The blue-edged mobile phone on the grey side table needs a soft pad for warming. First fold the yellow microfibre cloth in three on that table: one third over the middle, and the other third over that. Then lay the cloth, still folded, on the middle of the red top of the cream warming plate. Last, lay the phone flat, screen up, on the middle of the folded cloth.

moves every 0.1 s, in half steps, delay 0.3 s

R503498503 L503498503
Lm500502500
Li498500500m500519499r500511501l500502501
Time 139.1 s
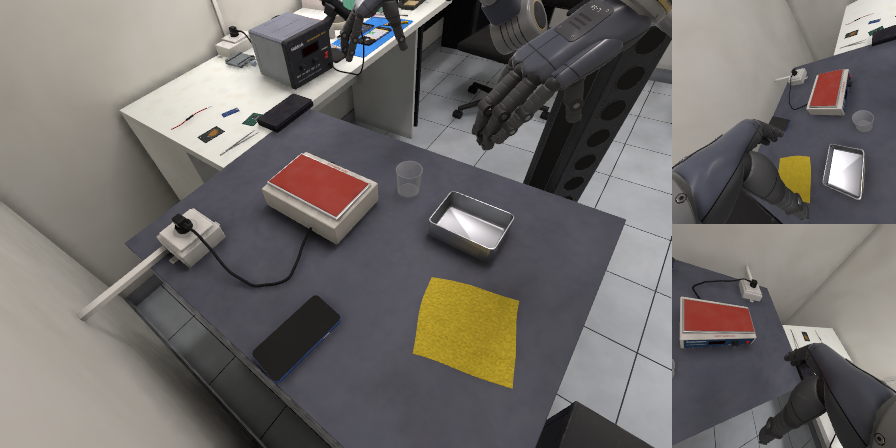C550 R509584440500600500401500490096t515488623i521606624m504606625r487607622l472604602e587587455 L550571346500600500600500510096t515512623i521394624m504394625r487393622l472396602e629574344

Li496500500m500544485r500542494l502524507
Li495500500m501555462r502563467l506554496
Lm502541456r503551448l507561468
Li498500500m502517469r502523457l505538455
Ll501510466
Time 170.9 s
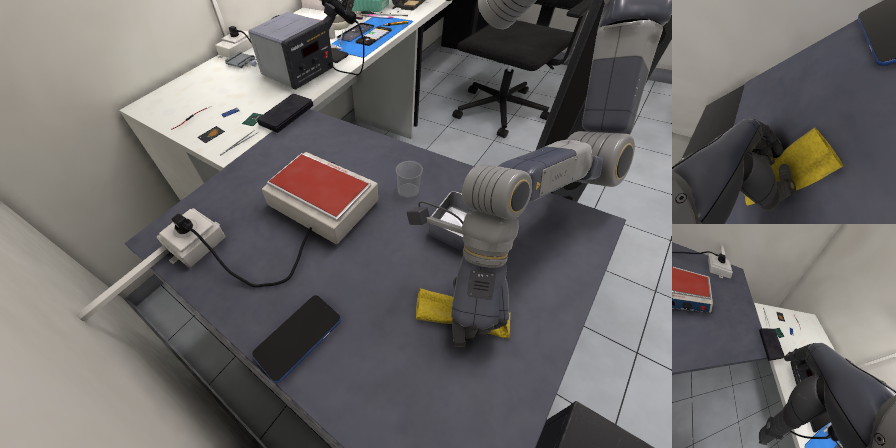C550 R510578491500600500401500490096t515488623i521606624m504606625r487607622l472604602e578571452 L531644313502600508526491596003t517466604i518439605m506457569r490460561l479461555e601615374

L503500506t500497499i500503500l500499498
L503500506i500503500m500499498r500499498
L503500506t500497499l500499499
Lt500497500i500503500m500499499r499499499
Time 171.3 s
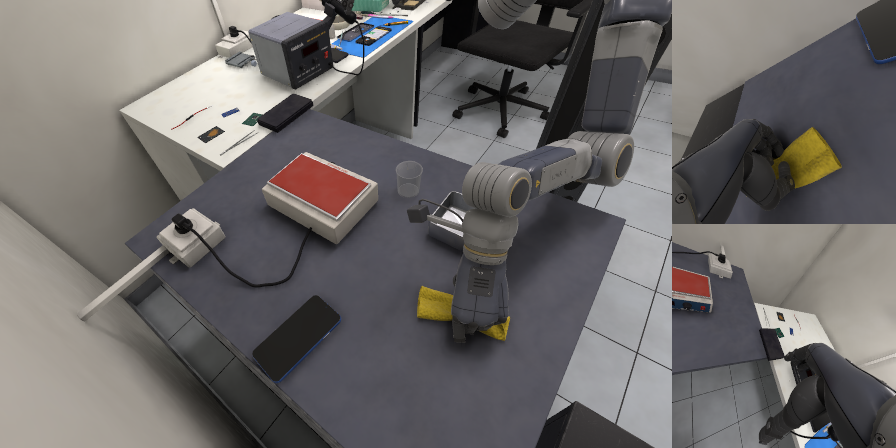C550 R510578491500600500401500490096t515488623i521606624m504606625r487607622l472604602e578571452 L532644314502600508526491596000t518463604i519442605m506456565r490459558l479460553e602616374

L503492503r499498499
L503484503
L501476504t501496499i501503499
L501468504i501504499
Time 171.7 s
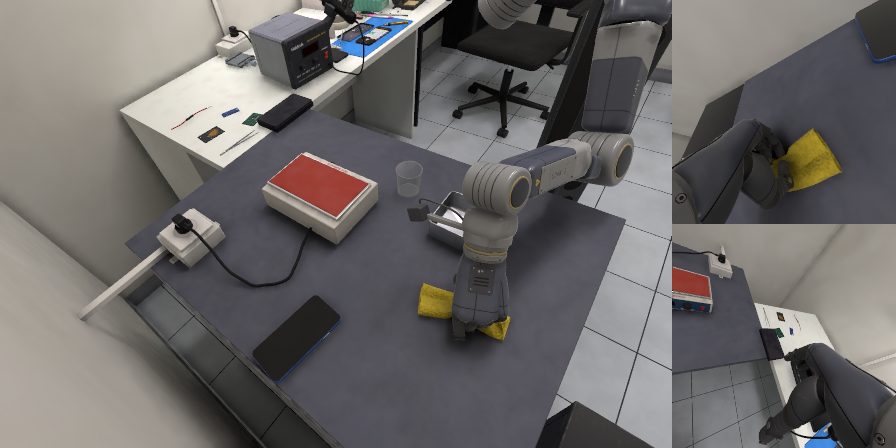C550 R510578491500600500401500490096t515488623i521606624m504606625r487607622l472604602e578571452 L532644315502600508526491596000t518461604i519444605m506455563r490458556l478459551e602616375

L503460506
L504456510
L503450511t500495498i500504498
L503446511
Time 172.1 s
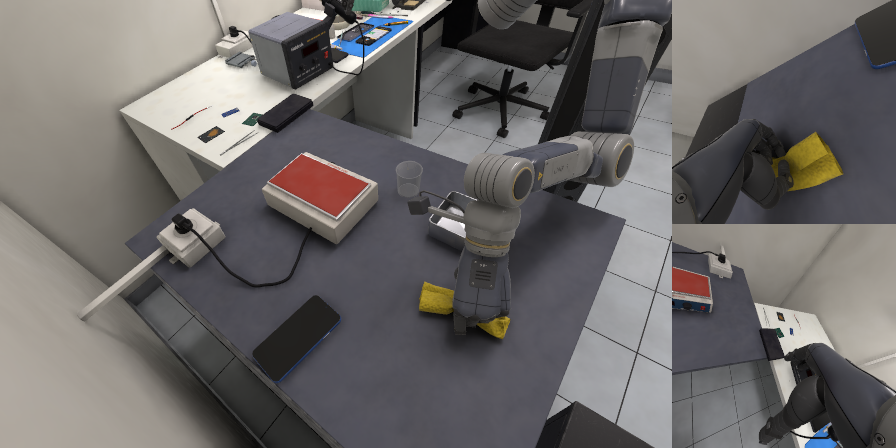C550 R510578491500600500401500490096t515488623i521606624m504606625r487607622l472604602e578571452 L532640315502600509526491596000t518461605i519445606m506455563r490457556l478458551e601615374

L501464507
Lt501495498
Li501505498
hold
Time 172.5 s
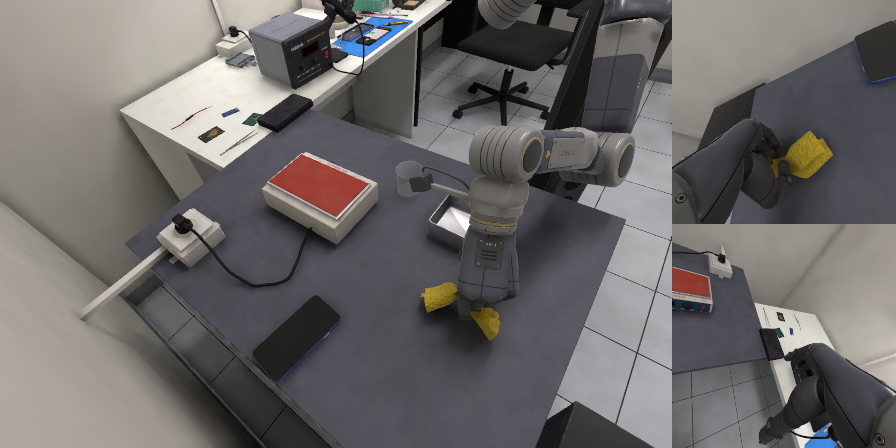C550 R510578491500600500401500490096t515488623i521606624m504606625r487607622l472604602e578571452 L532629317502600508526491596000t517461605i519445607m506455563r490457556l478458551e600613371

hold
L503496503
hold
hold
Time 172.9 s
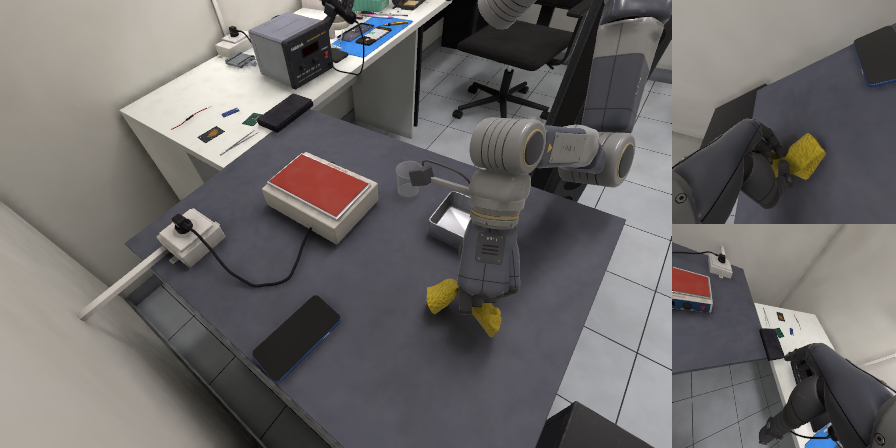C550 R510578491500600500401500490096t515488623i521606624m504606625r487607622l472604602e578571452 L532628317502600509526491596000t517461606i519445607m506455563r490457556l478458551e599612371

hold
hold
L501498501
L500494503
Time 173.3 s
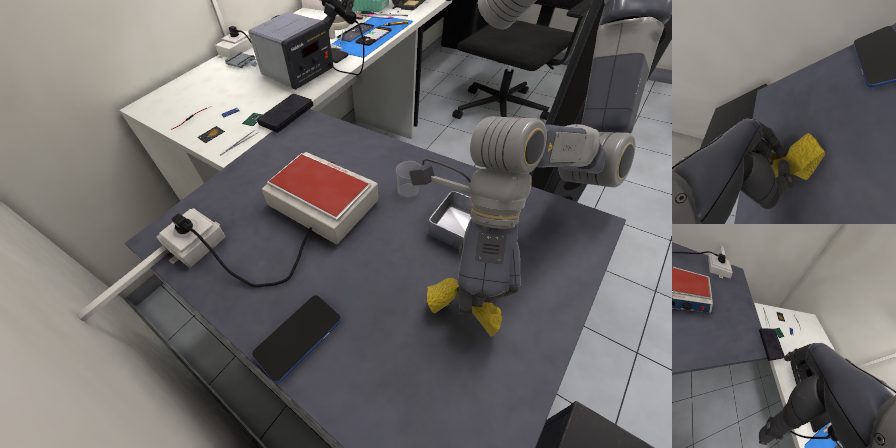C550 R510578491500600500401500490096t515488623i521606624m504606625r487607622l472604602e578571452 L532628317502600509526491596000t517461606i519445607m506455563r490457556l478458551e599612371

L493476510500502500500
L485454521499504501500e484482482
L479434530499504501500e477474478
L475424534499506499500e467466476
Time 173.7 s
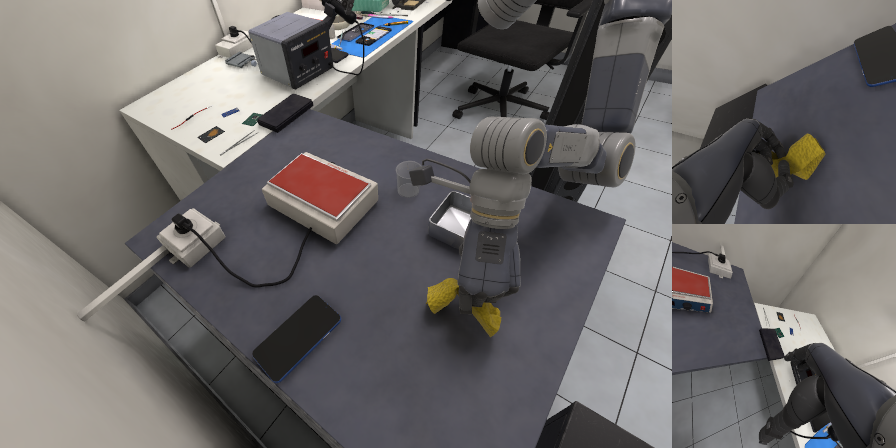C550 R510578491500600500401500490096t515488623i521606624m504606625r487607622l472604602e578571452 L532628317502600509526491596000t517461606i519445607m506455563r490457556l478458551e599612371

L469424540499506499500
L465430547499508501500
L461448560499510501500
L457468573499510501500
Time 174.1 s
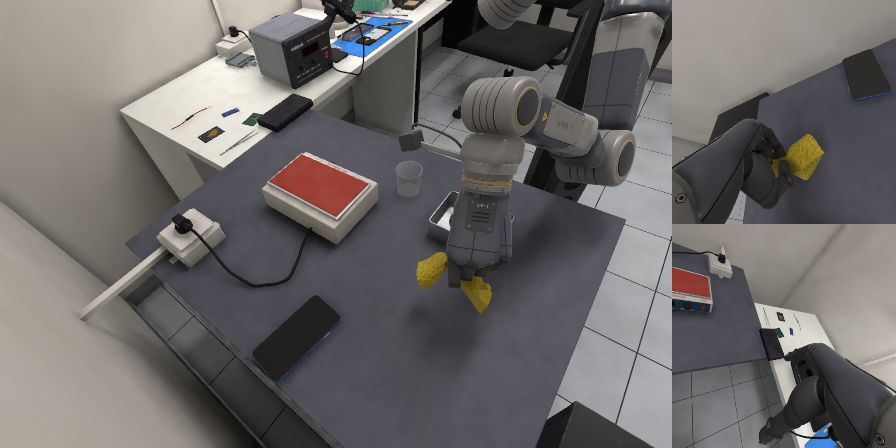C550 R510578491500600500401500490096t515488623i521606624m504606625r487607622l472604602e578571452 L528615323502600508529492595000t518461606i519445607m506455563r490457556l478458551e594607366

L454484578499510501500
L454494581499512501500e468494516
L454498581500512500500
L454498581500512500500
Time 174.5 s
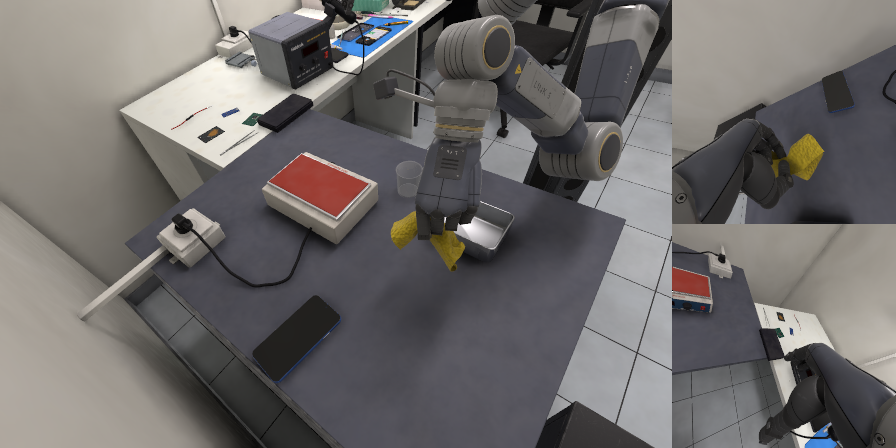C550 R510578491500600500401500490096t515488623i521606624m504606625r487607622l472604602e578571452 L519604336502600506536493593000t518461606i519445607m506455563r490457556l478458551e585602366

L454500581499512501500
L454498581499512501500
L454498581499512501500
L456498580499512501500e465488524
